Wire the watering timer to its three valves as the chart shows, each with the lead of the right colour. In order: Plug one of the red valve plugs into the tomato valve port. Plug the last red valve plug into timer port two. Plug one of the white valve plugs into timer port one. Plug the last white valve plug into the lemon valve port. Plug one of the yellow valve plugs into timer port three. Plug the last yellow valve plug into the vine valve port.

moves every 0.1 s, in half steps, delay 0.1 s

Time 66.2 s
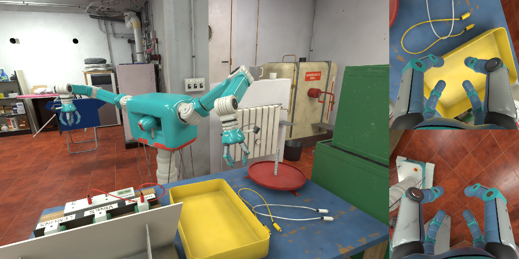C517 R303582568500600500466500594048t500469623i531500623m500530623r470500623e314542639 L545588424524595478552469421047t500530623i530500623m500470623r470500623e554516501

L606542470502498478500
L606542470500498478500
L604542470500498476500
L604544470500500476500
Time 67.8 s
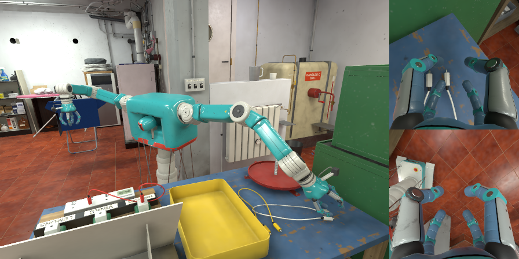C517 R303582568500600500466500594048t500469623i531500623m500530623r470500623e314542639 L619620404569571484533450420047t500530623i530500623m500470623r470500623e552552471

hold
L500498500
L500502502500498500500t500496500i496500500m500504500r504500500
L501516508500496500500i495500500m500505500r505500500
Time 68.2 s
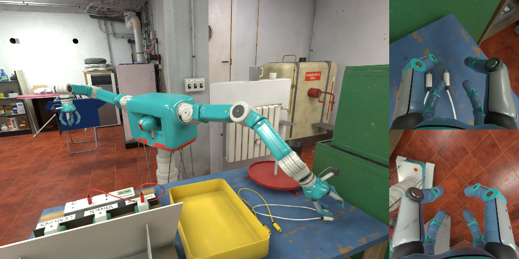C517 R303582568500600500466500594048t500469623i531500623m500530623r470500623e314542639 L619621404569571485534450420044t500529623i529500623m500471623r471500623e552552470

L503532516500492500500t500496500
L503550520500492500500t500492498i488500496m500512496r512500496
L501558518500492500500t500498500i499500500m500501500r501500500
L501550512
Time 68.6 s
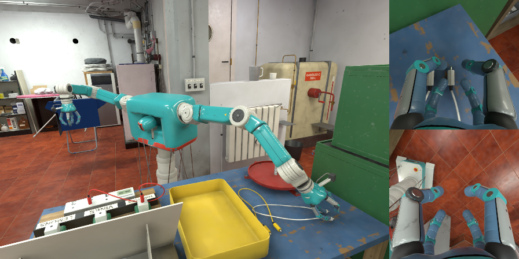C517 R303582568500600500466500594048t500469623i531500623m500530623r470500623e314542639 L619631408570571488538450422030t500523622i521500621m500479621r479500621e551558469

L500534506498498500500
L500516502
Lm500496501
Lm500495502r495500502
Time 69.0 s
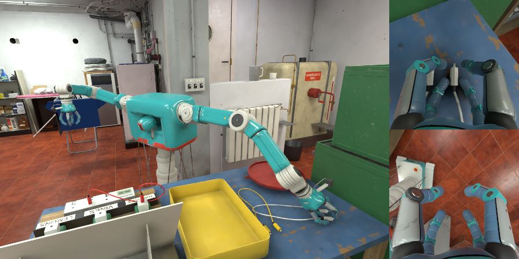C517 R303582568500600500466500594048t500469623i531500623m500530623r470500623e314542639 L620634408570570488538449423032t500525623i525500623m500479621r478500622e551560469

Lm500494502
Lt500497500i496500500m500499502r500500502
Lt500496500i495500500m500501502r501500502
L498514500502500500500t500496500i495500500r502500501
Lt500496500i495500500m500502501r502500501
Lt500496500i495500500m500497501r497500501
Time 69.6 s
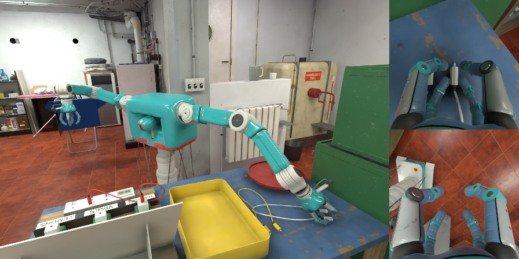C517 R303582568500600500466500594048t500469623i531500623m500530623r470500623e314542639 L619634408570570489538449423024t500521623i520500623m500483622r482500622e551561469

L500510500t500496500i495500500
Lt500496500i495500500
Lt500496501i495500500
Lt500496501i495500500m500496502
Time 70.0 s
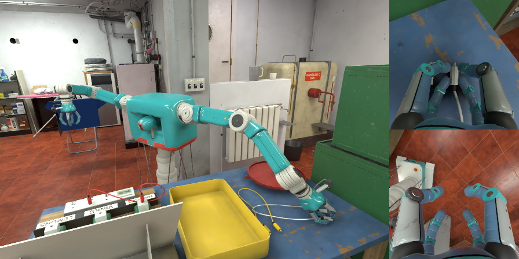C517 R303582568500600500466500594048t500469623i531500623m500530623r470500623e314542639 L619634408570570489538449423019t500516623i515500623m500483621r483500621e551561469

Lt500495500i494500500
Lt500494500i494500500
Lt500494500i494500500
Lt500494500i494500500
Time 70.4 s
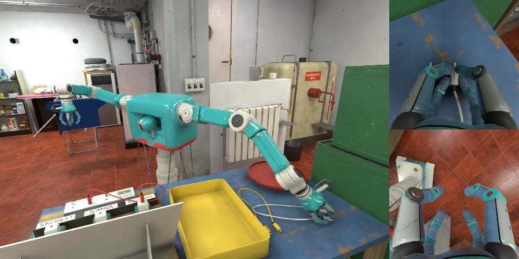C517 R303582568500600500466500594048t500469623i531500623m500530623r470500623e314542639 L619634408570570489538449423013t500510624i509500624m500483621r483500621e551561469

Lt500494499i494500499
Lt500486491i480500486m500515493r515500493
Lt500475479i465500467m500531478r532500478
Lt500468468i459500449m500540463r540500463
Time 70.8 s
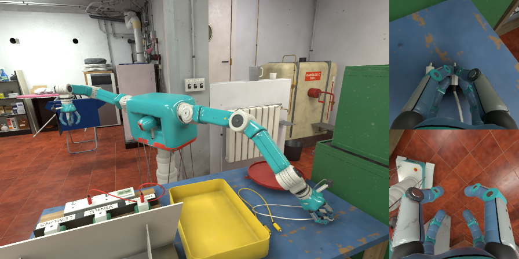C517 R303582568500600500466500594048t500469623i531500623m500530623r470500623e314542639 L620634408571570489538449423008t500506623i506500624m500484621r484500621e551561469

Lt500470470m500537465r538500464
Lt500472472i460500451
Lt500473474i460500452
hold
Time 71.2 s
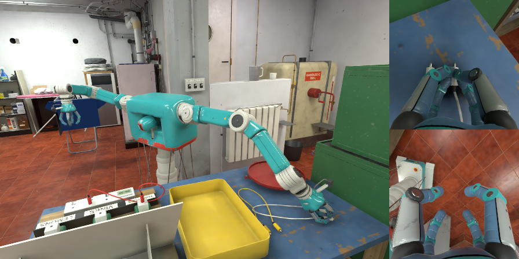C517 R303582568500600500466500594048t500469623i531500623m500530623r470500623e314542639 L620634408571570489538449423004t500503620i505500623m500486621r485500621e551561469

hold
hold
hold
hold
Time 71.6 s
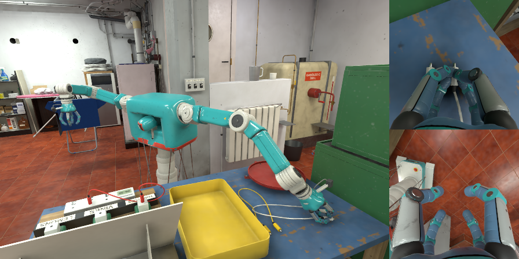C517 R303582568500600500466500594048t500469623i531500623m500530623r470500623e314542639 L620634408571569489538449423004t500503620i505500623m500486621r485500621e551561469

hold
hold
hold
hold
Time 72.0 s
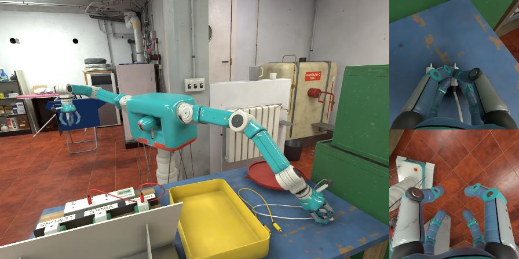C517 R303582568500600500466500594048t500469623i531500623m500530623r470500623e314542639 L620634408571569489538449423004t500503620i505500623m500486621r485500621e551561469

hold
hold
hold
hold
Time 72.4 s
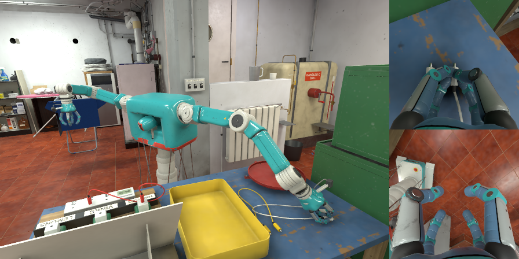C517 R303582568500600500466500594048t500469623i531500623m500530623r470500623e314542639 L620634408571569489538449423004t500503620i505500623m500486621r485500621e551561469

hold
hold
hold
hold
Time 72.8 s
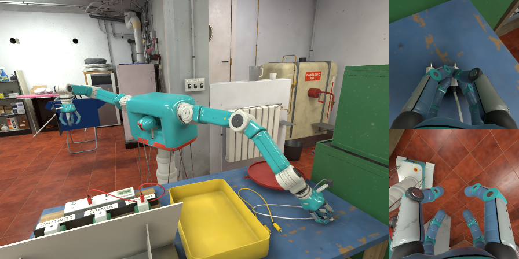C517 R303582568500600500466500594048t500469623i531500623m500530623r470500623e314542639 L620634408571569489538449423004t500503620i505500623m500486621r485500621e551561469

hold
L494496502500496504500
L486478507498492504500
L469450518490478501500
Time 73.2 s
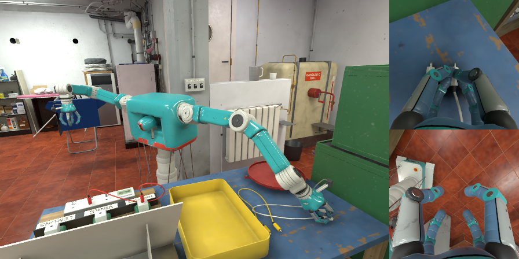C517 R303582568500600500466500594048t500469623i531500623m500530623r470500623e314542639 L619634409570570490540449424003t500503620i505500623m500486621r485500621e551558469

L454426531484464499500t500477480i464500462m500533473r533500473
L443416538480454499500t500479483i466500467m500530477r530500477
L435412543480448497500t500477480i464500461m500533472r533500472
L429410545478446496500t500474476i461500455m500536467r536500467
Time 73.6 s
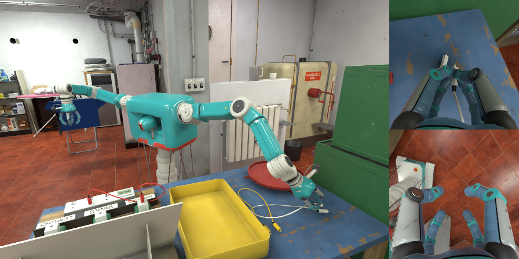C517 R303582568500600500466500594048t500469623i531500623m500530623r470500623e314542639 L606616417572569503561439449004t500503620i505500623m500486621r485500621e553541475

L425412548476448498500t500473474i461500452m500537464r538500464
L421418548476448500500
L417424548478448502500
L411432549478450508500
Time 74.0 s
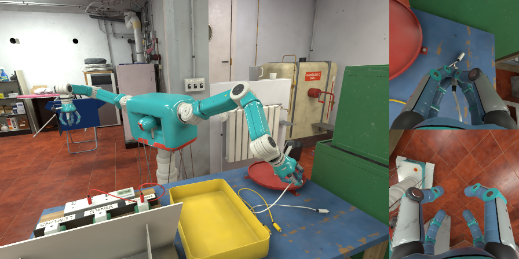C517 R303582568500600500466500594048t500469623i531500623m500530623r470500623e314542639 L591601426569570516572433483003t500503620i505500623m500486621r485500621e553529483

L405440549477450512500
L399448549479452516500
L397456550482454521500e508480533
L395462550484454525500
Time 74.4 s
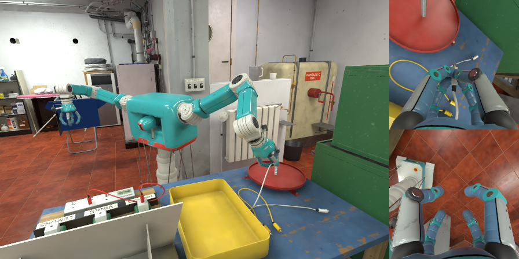C517 R303582568500600500466500594048t500469623i531500623m500530623r470500623e314542639 L567588438552581526577442526003t500503620i505500623m500486621r485500621e554522491

L393470550488454527500
L391476550494456527500
L389478550498458526500
L390482552502460526500
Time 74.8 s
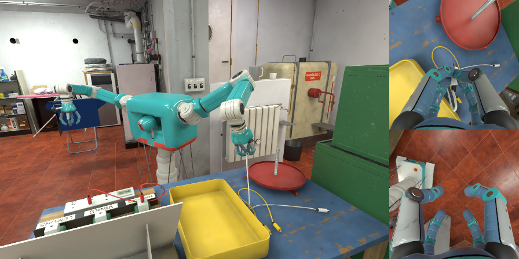C517 R303582568500600500466500594048t500469623i531500623m500530623r470500623e314542639 L542583449526591533573459555003t500503620i505500623m500486621r485500621e555520497

L392484556508464523500
L392486558515468519500
L392486560521472513500
L394486564526478504500
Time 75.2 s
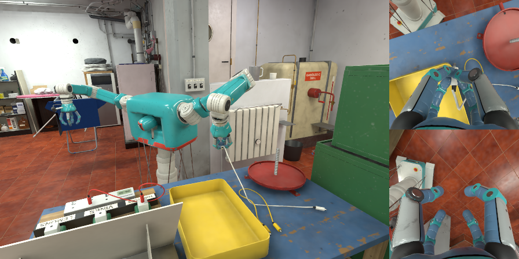C517 R303582568500600500466500594048t500469623i531500623m500530623r470500623e314542639 L518580461505589545563462568003t500503620i505500623m500486621r485500621e555520497

L395484566528484498500
L395482566527488492500
L395482566523490488500
L394482564515490487500
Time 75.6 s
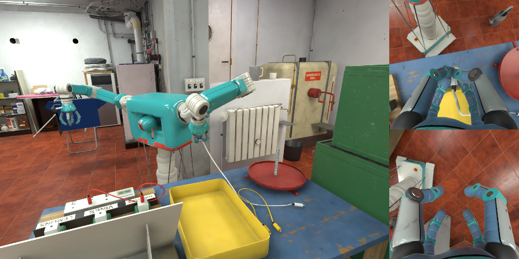C517 R303582568500600500466500594048t500469623i531500623m500530623r470500623e314542639 L498577474504580560555448566003t500503620i505500623m500486621r485500621e552527483

L392480562509490487500
L390478558501488490500e432584393
L390478554493488490500e406572397
L388478554487486491500e383550406
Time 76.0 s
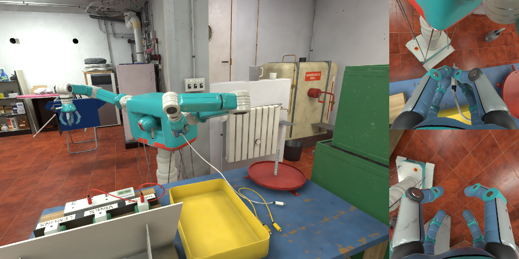C517 R303582568500600500466500594048t500469623i531500623m500530623r470500623e314542639 L471573488507578562543441569003t500503620i505500623m500486621r485500621e538544460

L386478552483484493500
L385480548481482493500
L385480545477482494500
L383482539472482496500
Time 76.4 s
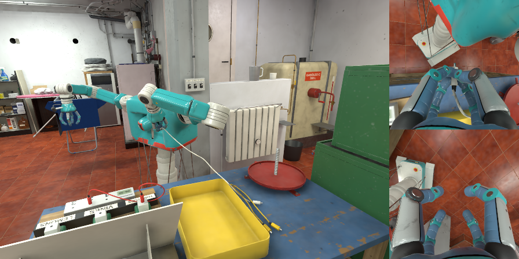C517 R303582568500600500466500594048t500469623i531500623m500530623r470500623e314542639 L446569498506586551530450581003t500503620i505500623m500486621r485500621e507546447

L384484535470482498500
L392490528470482498500
L403494521470484500500
L429496511476488500500
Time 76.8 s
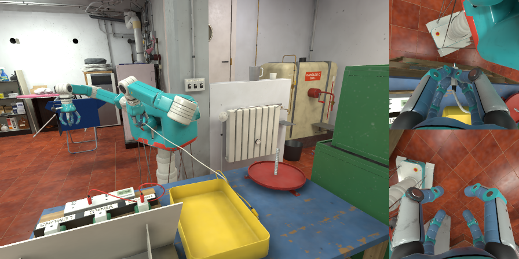C517 R303582568500600500466500594048t500469623i531500623m500530623r470500623e314542639 L422568504503595530518470594003t500503620i505500623m500486621r485500621e478536449

L454496505484492501500
L478498502t500475477i462500457m500535468r536500468
Lt500479483i466500467m500530477r530500477
Lt500481485i468500470m500528479r528500479
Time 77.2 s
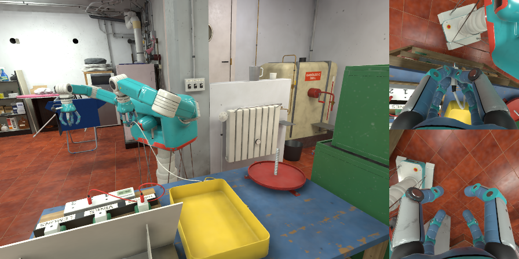C517 R303582568500600500466500594048t500469623i531500623m500530623r470500623e314542639 L415568504502597524514476596003t500503620i505500623m500486621r485500621e472534451

hold
hold
hold
hold
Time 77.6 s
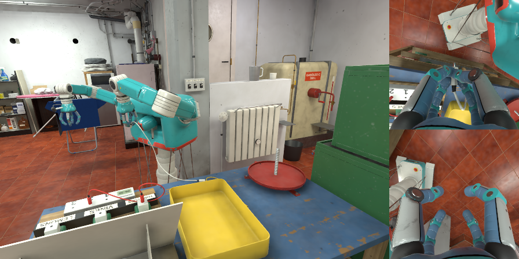C517 R303582568500600500466500594048t500469623i531500623m500530623r470500623e314542639 L415568504502597524515476596004t500503620i505500623m500486621r485500621e472534451

hold
hold
hold
L495500486496500498500
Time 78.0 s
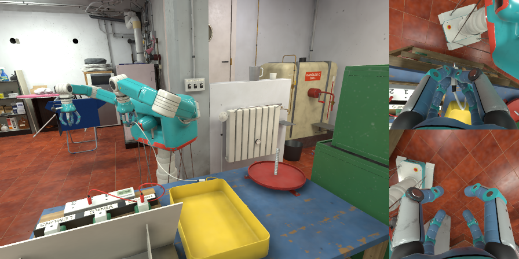C517 R303582568500600500466500594048t500469623i531500623m500530623r470500623e314542639 L415568504502597524515476596004t500503620i505500623m500486621r485500621e472534451

L486504469494500498500
L480512447486504497500
L477520426478508496500
L475528410469510492500e490490507
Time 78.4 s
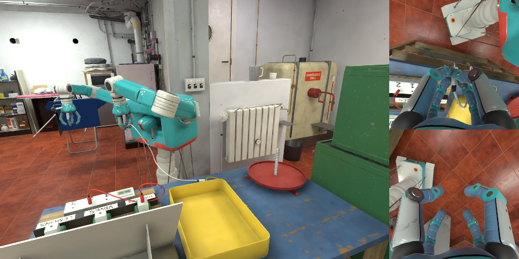C517 R303582568500600500466500594048t500469623i531500623m500530623r470500623e314542639 L411572489506599511518488598004t500503620i505500623m500486621r485500621e471535451

L479536399461512489500t500479483i466500467m500530477r530500477e491478511
L482540397457514489500t500477480i463500461m500533472r534500472e491470515
L485544399457514487500t500474476i461500455m500536467r536500467e485480513
L487550399457514487500t500473474i461500452m500537464r537500464e480500507
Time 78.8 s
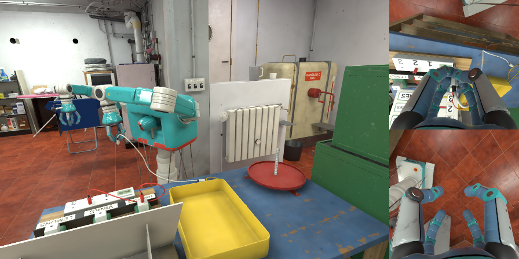C517 R303582568500600500466500594048t500469623i531500623m500530623r470500623e314542639 L408580468514597483526513596003t500503620i505500623m500486621r485500621e468530454

L489554401459514485500e478512504
L493560402459514485500
L495566406461512487500
L498572416467510486500
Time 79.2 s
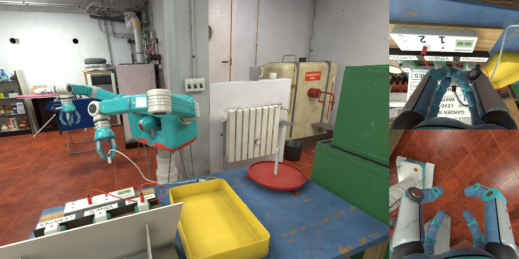C517 R303582568500600500466500594048t500469623i531500623m500530623r470500623e314542639 L406593446522585453538537585003t500503620i505500622m500486621r485500621e464535454

L501572426473508488500
L502564444479506493500
L503552464488504497500
L504540478494502498500t500475477i462500457m500535468r536500468
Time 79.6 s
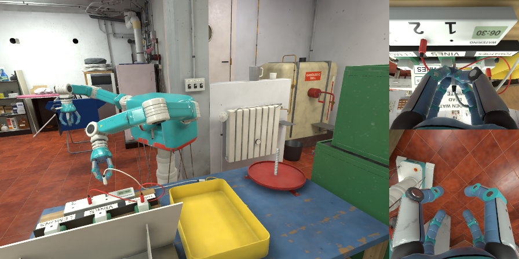C517 R303582568500600500466500594048t500469623i531500623m500530623r470500623e314542639 L407609431526575439545546577003t500503620i505500622m500486621r485500621e460543453

L505530486t500480483i466500467m500530477r530500477
L504516494498502500500t500481485i468500470m500528479r528500479
hold
L502498502500500500500
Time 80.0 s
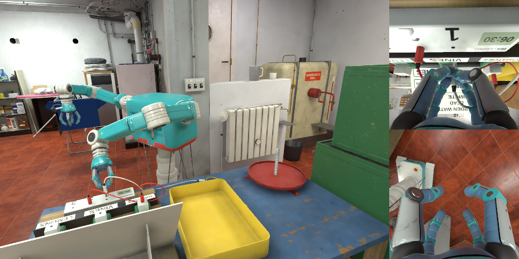C517 R303582568500600500466500594048t500469623i531500623m500530623r470500623e314542639 L407612430526574438545547576003t500503620i505500623m500486621r485500621e460546452

L502496502
L500498502
L498504506502500502500
L497514508506500504500
L496518506506500504500
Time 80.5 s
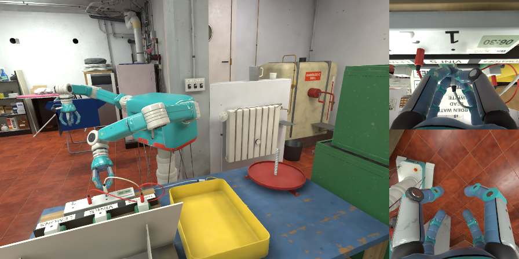C517 R303582568500600500466500594048t500469623i531500623m500530623r470500623e314542639 L407614431525576440545546577003t500503620i505500623m500486621r485500621e460547452

L498518504504500504500e496508500
L498514504
L498510504
L502510502
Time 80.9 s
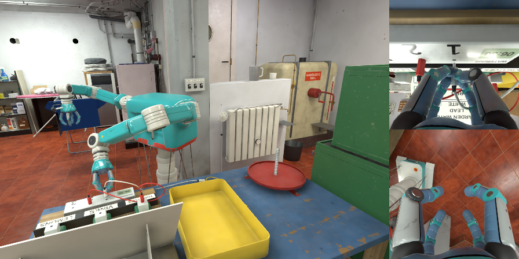C517 R303582568500600500466500594048t500469623i531500623m500530623r470500623e314542639 L406618431524578441544545578003t500503620i505500623m500486621r485500621e460549452

L502510500
L502510500502500500500
L500512502t500479483i466500467m500530477r530500477
L500516502504500502500t500477480i463500461m500533472r533500472
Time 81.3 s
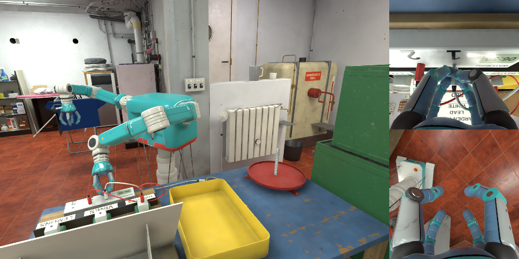C517 R303582568500600500466500594048t500469623i531500623m500530623r470500623e314542639 L406620431524578442544545578003t500503620i505500623m500486621r485500621e459550452

L502522502t500475476i461500455m500536467r536500467
L504524502506500502500t500474474i461500452m500537464r538500464
L502526502t500474475m500537465
L502520502i461500453r537500465
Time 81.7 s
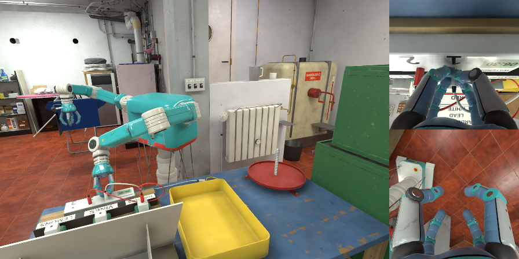C517 R304582568500600500466500594048t500469623i531500623m500530623r470500623e314542639 L406621431523579443543545579003t500502620i505500622m500486620r485500621e460551452

L502518502
L502512502
L502504502502502498500
L500504504500500498500
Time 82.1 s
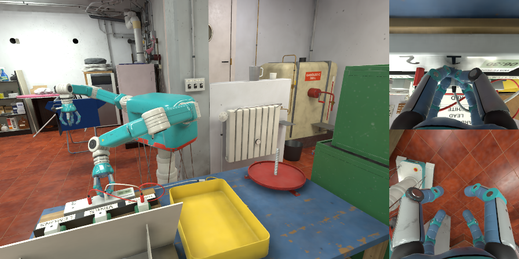C517 R303582568500600500466500594048t500469623i531500623m500530623r470500623e314542639 L406621431523579443544544578003t500502620i505500622m500486621r485500621e460551452

L500504504500500500500
hold
hold
L502498502
L502494502
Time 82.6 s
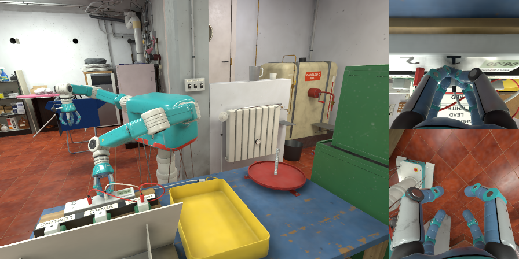C517 R303582568500600500466500594048t500469623i531500623m500530623r470500623e314542639 L406621431523578442543545578003t500502620i505500622m500486621r485500621e460551452

L500492502
Lt500477480i464500462m500533472r533500472
Lt500478482i465500465m500532475r532500475
Lt500476479i463500459m500535470r535500470
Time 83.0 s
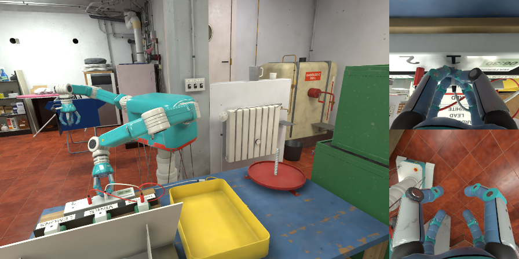C517 R303582568500600500466500594048t500469623i531500623m500530623r470500623e314542639 L406621431523579443544544578003t500502620i505500622m500486621r485500621e460551452

Lt500480483i467500469m500530477r530500477
L502496502t500493495i487500492m500512494r512500494
L502498502t500501500i501500500m500499500r499500500
Lt500502500i502500500m500498500r498500500
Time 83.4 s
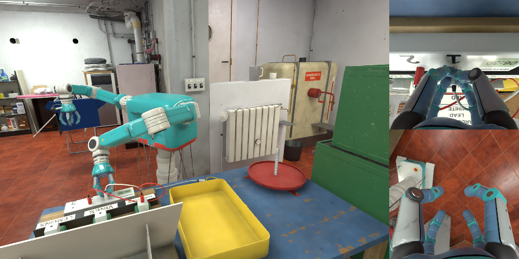C517 R303582568500600500466500594048t500469623i531500623m500530623r470500623e314542639 L406621431523579443544544578007t500504621i508500624m500484622r484500621e460551452

L502500502502498500500t500503500i502500499m500497500r497500500
L502498500t500504500i502500499m500497500r497500500
L502494502500500500500t500515502i514500500m500487501r487500501
L502492504t500516502m500485501r484500501
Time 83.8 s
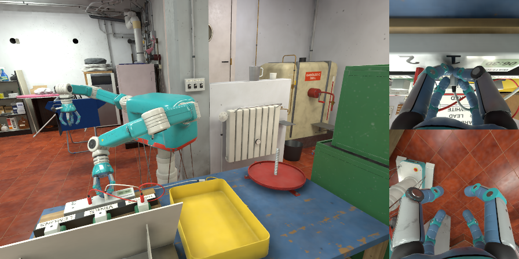C517 R303582568500600500466500594048t500469623i531500623m500530623r470500623e314542639 L406621431524579443543544579017t500510621i512500623m500479622r479500622e460551452

L500492504t500513502m500489501r490500501
L500494502i506500500m500498501r498500501
Lm500504501r504500501
Lt500502500m500507500r507500500
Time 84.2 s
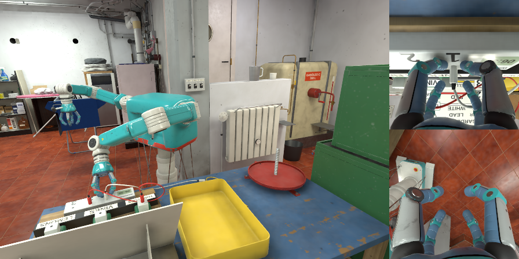C517 R303582568500600500466500594048t500469623i531500623m500530623r470500623e314542639 L406620431524579443543544579038t500522623i523500623m500471623r471500623e460551452

hold
L500496504t500508501i505500500m500498500r498500500
L497484512t500510501i507500500m500495500r495500500
L492466523t500511500
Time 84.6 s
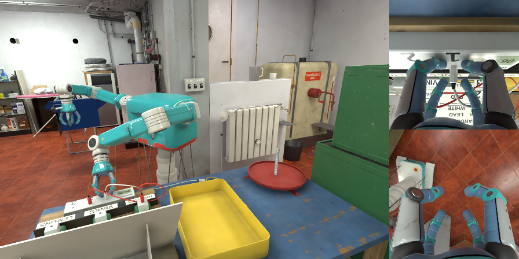C517 R303582568500600500466500594048t500469623i531500623m500530623r470500623e314542639 L406619433523579443543544579042t500528623i527500623m500473623r473500623e460550452

L485442537t500504500e483466513
L480426552t500499500e481456517
L478418558e478454522
L480420556e478454524
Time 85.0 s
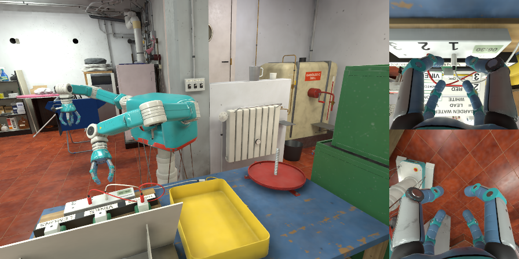C517 R303582568500600500466500594048t500469623i531500623m500530623r470500623e314542639 L401603444523579443543544579048t500531623i530500623m500470623r470500623e456541455

L485438543e480458524
L490458529500500498500e486462521
L497478514e489476515
hold
